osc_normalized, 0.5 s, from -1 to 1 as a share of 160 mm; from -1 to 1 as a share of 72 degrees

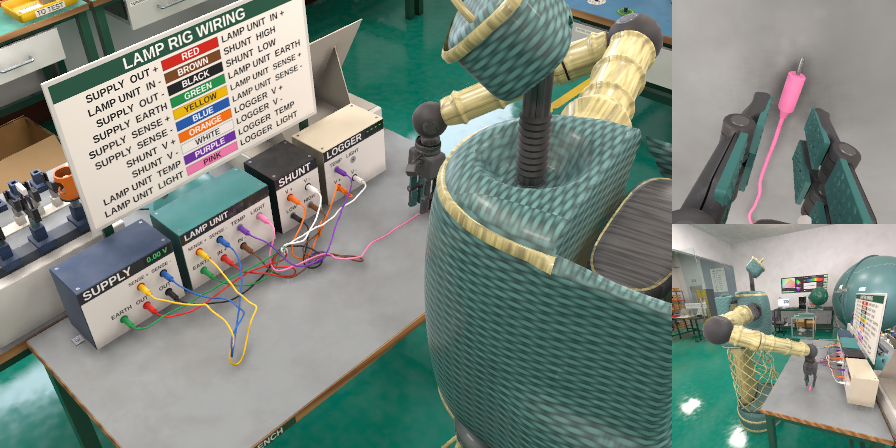R 533 -497 822, 4 11 -99, -96 29 0, 30. Base. Camera -321 911 2064, 50 -61 -62, -81 -58 -8

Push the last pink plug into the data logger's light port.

[0.007, 0.014, -0.106, 0.000, 0.000, 0.000, 0.47, 0.000, 0.000, 0.000]
